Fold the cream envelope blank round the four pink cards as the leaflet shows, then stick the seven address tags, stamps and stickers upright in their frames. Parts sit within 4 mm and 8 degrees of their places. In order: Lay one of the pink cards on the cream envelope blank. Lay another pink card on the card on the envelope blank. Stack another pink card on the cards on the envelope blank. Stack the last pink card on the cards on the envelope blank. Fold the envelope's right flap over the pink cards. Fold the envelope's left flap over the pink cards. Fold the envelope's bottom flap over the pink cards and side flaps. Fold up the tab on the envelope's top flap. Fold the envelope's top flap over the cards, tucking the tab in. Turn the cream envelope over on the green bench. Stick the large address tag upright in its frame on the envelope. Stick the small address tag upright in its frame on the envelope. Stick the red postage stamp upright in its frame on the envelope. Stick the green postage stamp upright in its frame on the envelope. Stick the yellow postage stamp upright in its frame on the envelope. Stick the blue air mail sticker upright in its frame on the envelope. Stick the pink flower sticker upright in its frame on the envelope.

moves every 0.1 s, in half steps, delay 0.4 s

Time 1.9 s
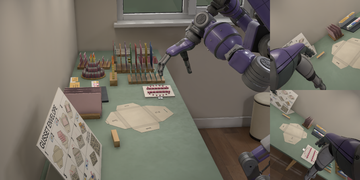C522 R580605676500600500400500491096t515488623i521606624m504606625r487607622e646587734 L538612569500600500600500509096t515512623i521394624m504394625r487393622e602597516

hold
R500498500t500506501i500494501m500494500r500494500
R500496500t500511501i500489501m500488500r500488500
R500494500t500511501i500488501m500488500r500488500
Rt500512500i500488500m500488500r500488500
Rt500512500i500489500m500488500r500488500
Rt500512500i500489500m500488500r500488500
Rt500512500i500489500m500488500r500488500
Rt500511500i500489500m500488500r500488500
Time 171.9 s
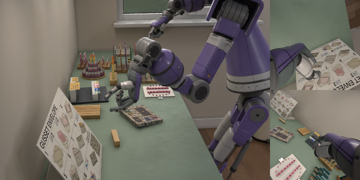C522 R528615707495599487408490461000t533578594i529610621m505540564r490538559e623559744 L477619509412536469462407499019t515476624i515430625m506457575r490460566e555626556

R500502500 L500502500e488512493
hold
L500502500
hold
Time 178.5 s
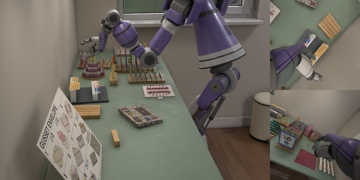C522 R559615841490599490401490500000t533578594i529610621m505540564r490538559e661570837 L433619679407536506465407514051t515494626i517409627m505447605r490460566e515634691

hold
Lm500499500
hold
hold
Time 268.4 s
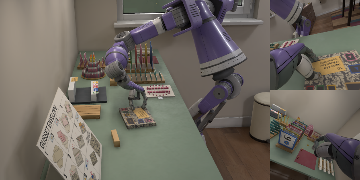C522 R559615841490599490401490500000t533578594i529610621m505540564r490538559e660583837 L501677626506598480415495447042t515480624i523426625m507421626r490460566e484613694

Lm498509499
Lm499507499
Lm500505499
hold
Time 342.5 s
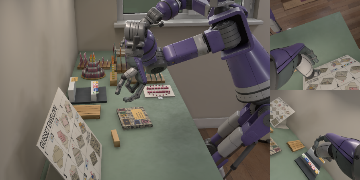C522 R491618684471594483419466452000t533578594i528610621m505540564r490538559e578566755 L486617518435567464431428491023t515472624i524434625m507434625r490459566e518608591

L491512515504494508500e511520506
hold
hold
hold
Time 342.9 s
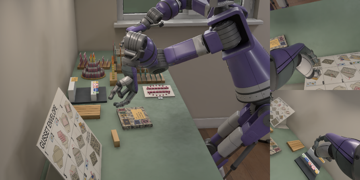C522 R491618685471594483419466452000t533578594i528610621m505540564r490538559e578566755 L479626530430556456452417472023t515472624i524434625m507434625r490459566e521613605

Le494486511
Le487456530
Le482432542
Le484420543
Le486414537
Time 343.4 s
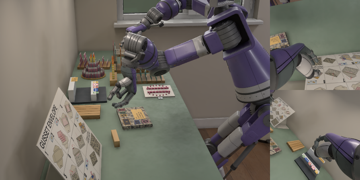C522 R491618684471594483419466452000t533578594i528610621m505540564r490538559e578566755 L478627531429555455454416471023t515472624i524434625m507434625r490459566e522616605

Le490414533
L500500500e493412525
Le496408518
Le500406510
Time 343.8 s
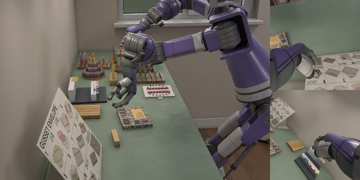C522 R491618684471594483419466452000t533578594i528610621m505540564r490538559e578566755 L478627531429554456454416471023t515472624i524434625m507434625r490459566e519604612

Le503408500
Le505420494
hold
hold
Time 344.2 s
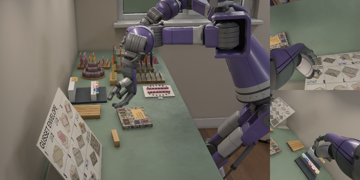C522 R491618684471594483419466452000t533578594i528610621m505540564r490538559e578566755 L478627531429554456454416471023t515472624i524434625m507434625r490459566e518585617

hold
L499500502
hold
L500500500 B500498499
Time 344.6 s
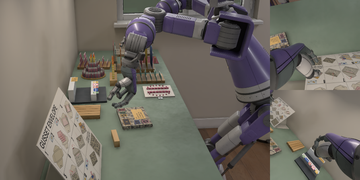C522 R491618684471594483419466452000t533578594i528610621m505540564r490538559e578566755 L478627531429554456454416471023t515472624i524434625m507434625r490459566e518570617

B499492496
B497485491
R502500504499500502500 B496478486
B495472483
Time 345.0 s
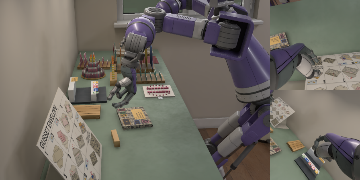C522 R491618684471594483419466452000t533578594i528610621m505540564r490538559e578566755 L478627531429555455454416471023t515472624i524434625m507434625r490459566e518570617

B494468481
B494467480
B494468480
B495471482
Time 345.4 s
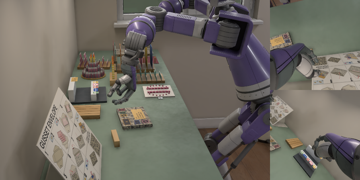C522 R496618695470594483418466454000t533578594i528610621m505540564r490538559e583566761 L478627541428555458453416472023t515472624i524434625m507434625r490459566e520570624

B496476486
B497482489
B498490494
B500496497
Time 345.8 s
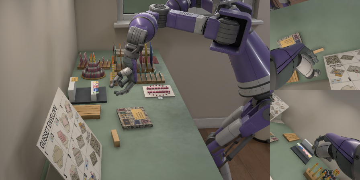C522 R504618712469594485416465459000t533578594i528610621m505540564r490538559e596567776 L478627560426555461452416475023t515472624i524434625m507434625r490459566e525570643

B503495496
B506490491
B510482486
B513476481
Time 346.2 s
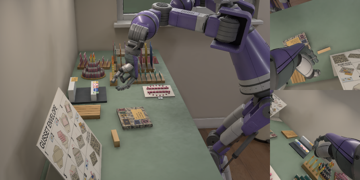C522 R510618724468594486414465462000t533578594i528610621m505540564r490538559e604567784 L479627573424555464451416476023t515472624i524434625m507434625r490459566e528570654

B515471478
B517467475
B519465473
B520464471
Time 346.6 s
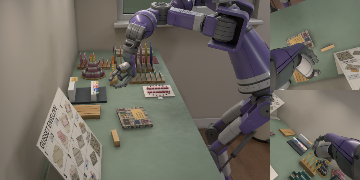C522 R510618733468594487413466464000t533578594i528610621m505540564r490538559e606567789 L475627583423555466450416478023t515472624i524434625m507434625r490459566e527570661

B519464472
B519464472
B518466474
B516470476
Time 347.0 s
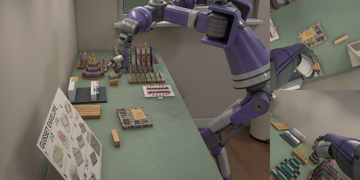C522 R514618758467594489411465471000t533578594i528610621m505540564r490538559e613567806 L468627611421555472449416482023t515472624i524434625m507434625r490459566e526570683

B514475480
B511480484
B508486488
B505492493
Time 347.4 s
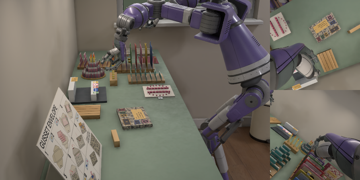C522 R520618784466594492409465478000t533578594i528610621m505540564r490538559e623567824 L462627641419555478447416486023t515472624i524434625m507434625r490459566e525570708

B505498497
B513501495
B527502489
B542503483
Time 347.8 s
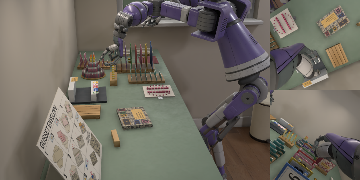C522 R524618797466594493408465482000t533578594i528610621m505540564r490538559e630567834 L460627657418555482447416488023t515472624i524434625m507434625r490459566e526570724

B553503479
B559503476
B559503476
B552503479
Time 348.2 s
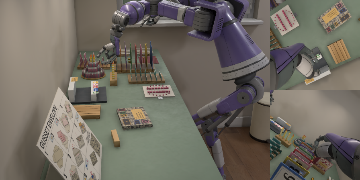C522 R520617802466594494408465484000t533578594i528610621m505540564r490538559e627567837 L453626664418554484447416489023t515472624i524434625m507434625r490459566e522570729

B542502483
B529502489
B513501495
hold
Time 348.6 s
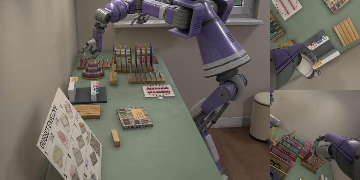C522 R504618822466594496407466490000t533578594i528610621m505540564r490538559e615567848 L428627689417555489446416493023t515472624i524434625m507434625r490459566e503570748

hold
hold
hold
hold
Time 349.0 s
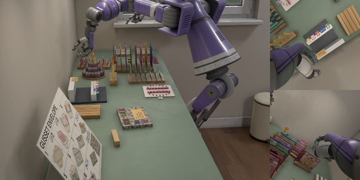C522 R498618831466594497406466493000t533578594i528610621m505540564r490538559e609567855 L418627700417555491445416495023t515472624i524434625m507434625r490459566e493570759

hold
hold
R500498500 L500498500
Re502502501 Le499502502
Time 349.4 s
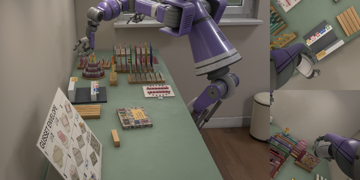C522 R499618830466594497406466493000t533578594i528610621m505540564r490538559e609567855 L419627699417555492446416494023t515472624i524434625m507434625r490459566e493570758

R500498500e500510500 L500498500e500508503
Re504514501 Le499514504
Re504516501 Le499516504
Re503518500 Le498518503
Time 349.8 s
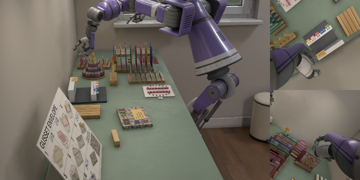C522 R499617830466594497406465493000t533578594i528610621m505540564r490538559e609567855 L419627699417555492446416494023t515472624i524434625m507434625r490459566e493570758

Re503522500 Le498520503
Re503524500 Le499522502
Re503524500 Le499520502
Re503522500 Le499518502
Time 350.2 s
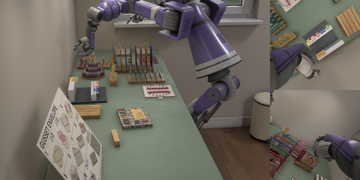C522 R499617830466594497406466493000t533578594i528610621m505540564r490538559e610569855 L419627699417555492446416494023t515472624i524434625m507434625r490459566e493573759

R500500500e500520500 L500502500e499516502
R500502500e500516500 Le499512502
Re500510500
hold
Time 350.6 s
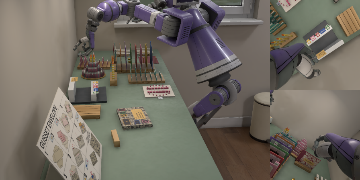C522 R499617830466594497406466493000t533578594i528610621m505540564r490538559e610574855 L419627699417555492446416495023t515472624i524434625m507434625r490459566e493577759

hold
hold
hold
L498534496
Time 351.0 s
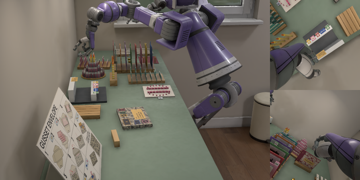C522 R499618830466594497406466493000t533578594i528610621m505540564r490538559e610577855 L419627699417555492446416494023t515472624i524434625m507434625r490459566e493580760

L498566493500498500500
L498586493e491514495
L500588497e493490489
L501588498e490484484
R500500500 L501584498e486488482
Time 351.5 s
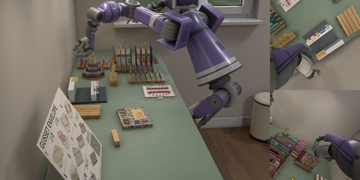C522 R499618830466594497406465493000t533578594i528610621m505540564r490538559e610577855 L419627699417554492446416494023t515472624i524434625m507434625r490459566e492581759

L501562498500498500500e486484479
L500542500e489484481
L500518500
hold
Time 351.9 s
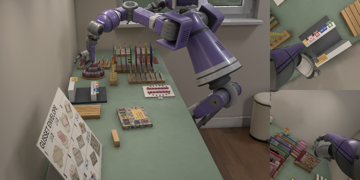C522 R499618830466594497406466493000t533578594i528610621m505540564r490538559e610578855 L419647697417555491446416494023t515472624i524434625m507434625r490459566e490582758

hold
hold
L500514500499500502500e496492492
L501526498499500504500e493490487
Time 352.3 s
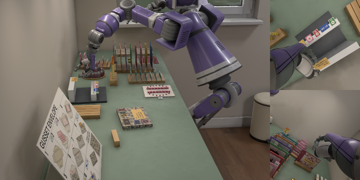C522 R499618830466594497406466493000t533578594i528610621m505540564r490538559e610578855 L419657697417554490446416494023t515472624i524434625m507434625r490459566e488579754

L501532498499500504500e489490481
L500530500499500504500e489490481
L490520500e488494480
L480506500
L484496498
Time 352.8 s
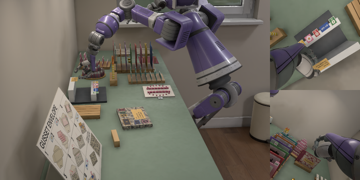C522 R499618830466594497406466493000t533578594i528610621m505540564r490538559e610578855 L419659697416553490447415494023t515472624i524434625m507434625r490459566e487578753

L493490499
L500492500
L500496500506500499500
L501498493532500502500
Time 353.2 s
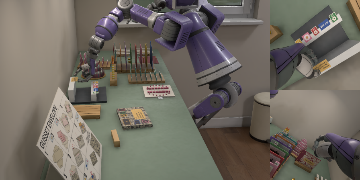C522 R499618830466594497406466493000t533578594i528610621m505540564r490538559e610578855 L417664697415551490449414494023t515472624i524434625m507434625r490459566e485577749

L503496487553500506500
L501496488542500508500
L501496496518500504500m499501500
L500498500
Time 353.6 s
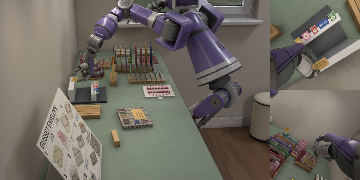C522 R499618830466594497406466493000t533578594i528610621m505540564r490538559e610578855 L416662697415552490449414493024t515472624i524434625m507434625r490459566e485576749

L500498500497502498500
L499500502486502489500
L496504505474504478500
L495504506473504476500
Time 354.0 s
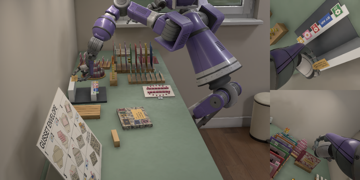C522 R499618830466594497406466493000t533578594i528610621m505540564r490538559e610578855 L416662695413549504452417470024t515472624i524434625m507433626r490459566e479571736

L495504506478502480500
L496502505482500484500m501500500
L496504505485500483500
L495506503492500478500
